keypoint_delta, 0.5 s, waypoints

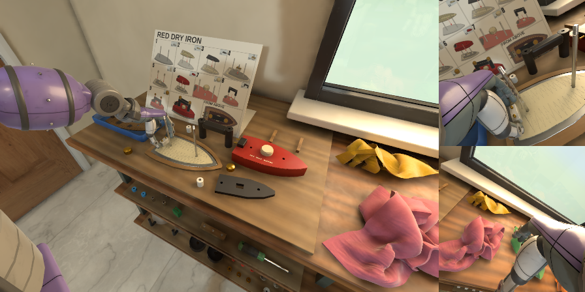R 382 241 50, 0 100 0, 65 0 76, 96, tips 15 -12 123, 21 106 124, 4 106 125, -13 107 122. L -181 417 480, 13 99 -7, -46 0 -89, 42, tips 15 -18 124, 23 -75 126, 6 -75 125, -10 -40 66. Base. Head 41 43. Camera 459, 0 68 73, 100 0 0

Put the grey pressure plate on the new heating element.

R500500500 L501471499496501489506501509t500508500i500492500m500492500r500500500 B500500500 E500500
